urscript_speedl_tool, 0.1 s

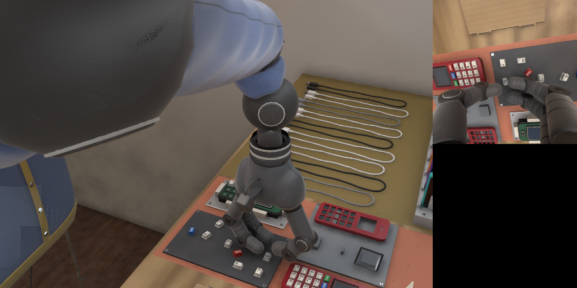R 93 559 595, 6 100 -3, -80 7 60, 8, tips 0 -16 159, 15 15 160, -15 15 160. Camera 573, 0 52 86, 100 -1 0

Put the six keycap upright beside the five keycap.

speedl(in_tool([0.000, -0.001, 0.024, 0.00, 0.00, 0.00]), a=5)
rq_move(244)
set_thumb([0.000, 0.026, -0.007])
set_index([0.000, -0.019, 0.001])
set_middle([0.000, -0.025, 0.000])
